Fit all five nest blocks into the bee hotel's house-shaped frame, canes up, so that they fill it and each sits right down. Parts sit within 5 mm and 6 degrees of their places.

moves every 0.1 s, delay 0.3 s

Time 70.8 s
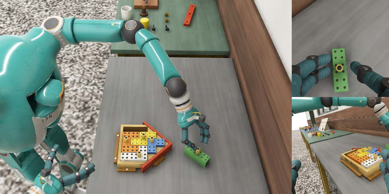C545 R441715392551507586586507449126t500425646i512574647m488574647e346742359 L551732420539584461423506436032t500525645i512476646m488476646e489666504

hold
L499506501501500499500
L499512502
L499516502
L500516501
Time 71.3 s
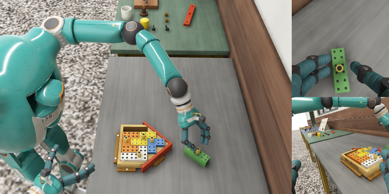C545 R441715392551507586586507449126t500425646i512574647m488574647e346742359 L551733420537584460421505439032t500525645i512476646m488476646e490667504

L500514500
L500510500
hold
hold
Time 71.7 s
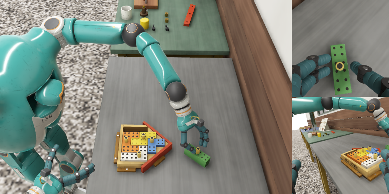C545 R441715392551507586586507449126t500425646i512574647m488574647e346742359 L550739421538584460421507439032t500525645i512476646m488476646e490670504

hold
Lt500495500i500505500m500504500
hold
hold
Lt500495500i500505500m500504500
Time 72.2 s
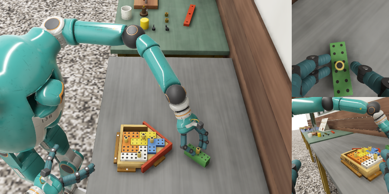C545 R441715392551507586586507449126t500425646i512574647m488574647e346742359 L550741421538584460421507439031t500525645i512476646m488476646e490671504

Lt500495500i500504500m500504500
Li500504500
Lt500495500i500505500m500504500
Lt500495500m500504500
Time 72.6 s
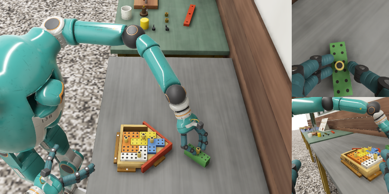C545 R441715392551507586586507449126t500425646i512574647m488574647e346742359 L550741421538584460421507439020t500519645i512482646m488481646e490671504

Li500505500m500504500
Lt500495500i500505500m500504500
Lt500501500i500500499m500504501
Lm500504501
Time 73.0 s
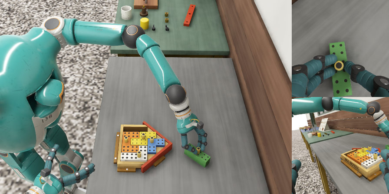C545 R441715392551507586586507449126t500425646i512574647m488574647e346742359 L550741421538584460421507439010t500513645i512487647m488485646e490671504

L500501500t500496498i500504498m500501499
Lt500490496i500507498m500503497
Lt500489496i500508498m500504497
hold
L500497500
L500491500t500492497m500505498
L500482500
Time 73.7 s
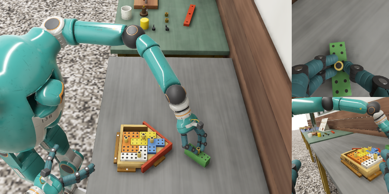C545 R441715392551507586586507449126t500425646i512574647m488574647e346742359 L550742421538584460421507439007t500511645i512488646m488487646e490671504

L500474500
L500469500m500506498e498481502
L500470500t500490496i500509497m500507498
L499477500t500489495
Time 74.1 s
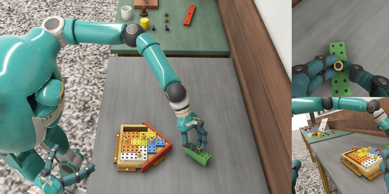C545 R441715392551507586586507449126t500425646i512574647m488574647e346742359 L550738421538584460421507439006t500511645i512488646m488487646e490669504

L499485500t500488495i500510497m500508497
L500492501
hold
hold
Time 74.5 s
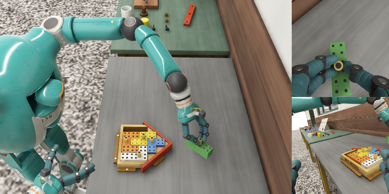C545 R441715392551507586586507449126t500425646i512574647m488574647e346742359 L550726421538584460421507439006t500511645i512488646m488488646e489663505

hold
L493494503500498499500
L485488506500495499500
L476484511500491499500
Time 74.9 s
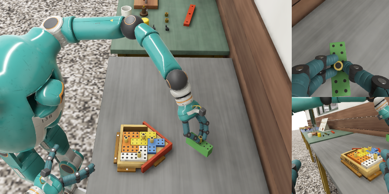C545 R441715392551507586586507449126t500425646i512574647m488574647e346742359 L550724421538584461421507439006t500511645i512488647m488488646e489662506

L468486515499488499500
L461489518499486498500
L457492519500485499500
L455495520500485499500
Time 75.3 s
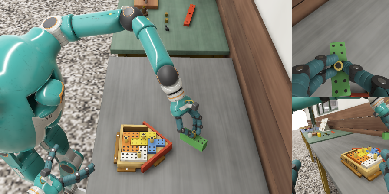C545 R441715392551507586586507449126t500425646i512574647m488574647e346742359 L543719424543583464428507431006t500511645i512488647m488488646e488655510

L454497520499485499500e492480508
L454499520499485499500
L455500519500485499500
L455504519500485499500
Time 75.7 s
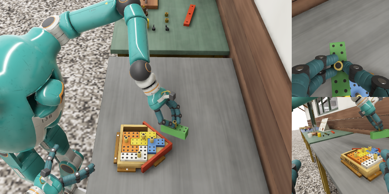C545 R441715392551507586586507449126t500425646i512574647m488574647e346742360 L524716432551581473444508418006t500511645i512488647m488488646e485645517

L455507519500485499500
L459509517500486499500e496494483
L466512515500488499500e497497481
L475517511500490499500
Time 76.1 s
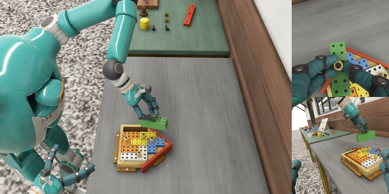C545 R441715392551507586586507449126t500425646i512574647m488574647e346742360 L505716441558580484463508407006t500511645i512488647m488488646e483639518

L483520507501492500500
L492515503500494500500
L497511501500496500500
L499506500
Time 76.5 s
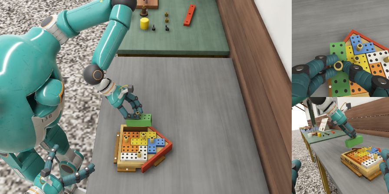C545 R441715392551507586586507449126t500425646i512574647m488574647e346742360 L492722447561579494479508403006t500511645i512488647m488488646e482638511

hold
hold
L498501500500499501500
L497503500
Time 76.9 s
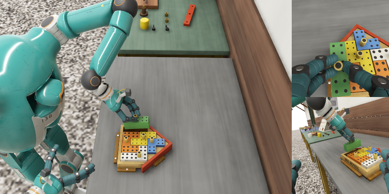C545 R441715392551507586586507449126t500425646i512574647m488574647e346742360 L490726448561579497484509402006t500511645i512488647m488488646e483641506

L497503500
L498503500500500501500
L499504500
L500505499
L500508499
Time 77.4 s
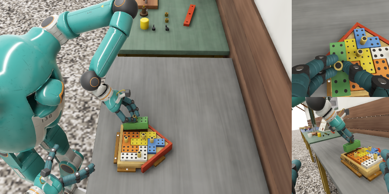C545 R441715392551507586586507449126t500425646i512574647m488574647e346742360 L489727448561579497484509402006t500511645i512488647m488488646e483642506

L500510499
L500509499
L500506499
L498504500
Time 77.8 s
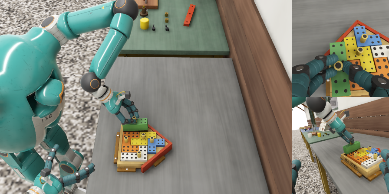C545 R441715392551507586586507449126t500425646i512574647m488574647e346742360 L489729447560580497484508402006t500511645i512488647m488488646e483643505

L497504500
L500504500500500504500
L504504500500500507500
hold
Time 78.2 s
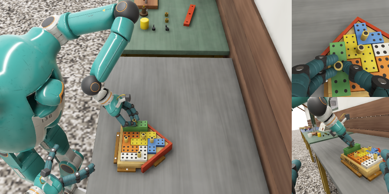C545 R441715392551507586586507449126t500425646i512574647m488574647e346742360 L489732447560580497484508402006t500511645i512488647m488488646e484646504

hold
hold
L501503500500500502500
L502506500500500503500
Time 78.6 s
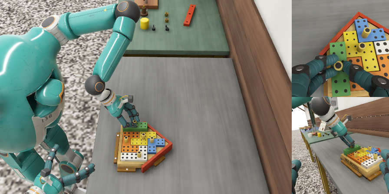C545 R441715392551507586586507449126t500425646i512574647m488574647e346742360 L489734447555583497484507402005t500511645i512488647m488488646e485647506

L501509501e501503500
L500509500e501503497
L500508500e501504497
L500508500
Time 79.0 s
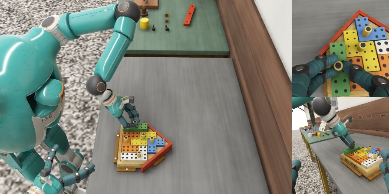C545 R441715392551507586586507449126t500425646i512574647m488574647e346742360 L490735447553585497484507402005t500511645i512488647m488488646e485647507

hold
hold
hold
Lt500495498i500505498m500504498
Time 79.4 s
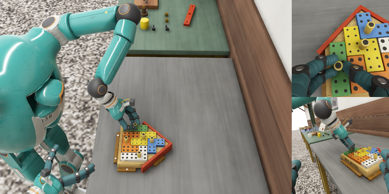C545 R441715392551507586586507449126t500425646i512574647m488574647e346742360 L490739447553585497484507402005t500511645i512488647m488488646e486649505

Lt500499500i500501500m500501500
L500499501t500502500i500498500m500498500
Lt500503500i500497500m500497500
L500499500t500503500i500496500m500496500
L500497499t500509500i500492500m500492500
L500492500t500516500i500485500m500484501
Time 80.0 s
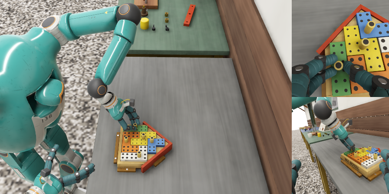C545 R441715392551507586586507449126t500425646i512574647m488574647e346742360 L489739447553585497484507402009t500513646i512487647m488486646e486649505

L500487500t500521499i500481499m500480500
L500483500m500486500
L499480500t500509500m500492500
L495473501i500496500
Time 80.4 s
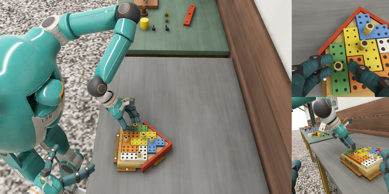C545 R441715392551507586586507449126t500425646i512574647m488574647e346742360 L489737447553585497484507402030t500524646i512477647m488476647e485648506

L490466501e491476508
L483462501e488472506
L477463502
L474467502
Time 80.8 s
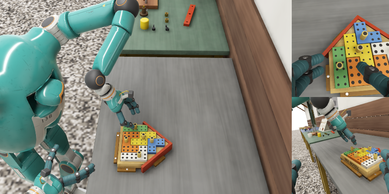C545 R441715392551507586586507449126t500425646i512574647m488574647e346742360 L488727447553585497484507402054t500536646i512465646m488465647e484643509

L475472502
L478478501
L481484501
L487490501
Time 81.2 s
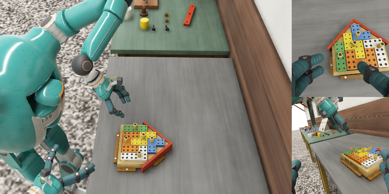C545 R441715392551507586586507449126t500425646i512574647m488574647e346742360 L479711448553585497484507402055t500536646i512465647m488465647e479632510

L492493500
L496497500
hold
hold
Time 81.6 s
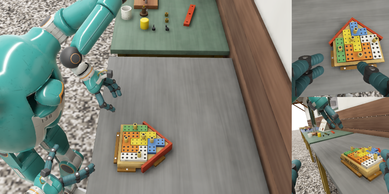C545 R441715392551507586586507449126t500425646i512574647m488574647e346742360 L472705448553585497484507402055t500536646i512465647m488465647e475627510

hold
hold
hold
hold
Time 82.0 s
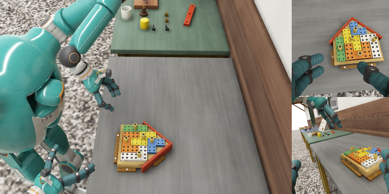C545 R441715392551507586586507449126t500425646i512574647m488574647e346742360 L471704448553585497484507402055t500536646i512465647m488465647e475626509

hold
hold
hold
hold
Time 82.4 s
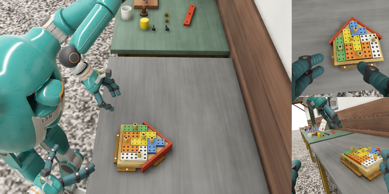C545 R441715392551507586586507449126t500425646i512574647m488574647e346742360 L471705448553585497484507402055t500536646i512465647m488465647e475626509

done
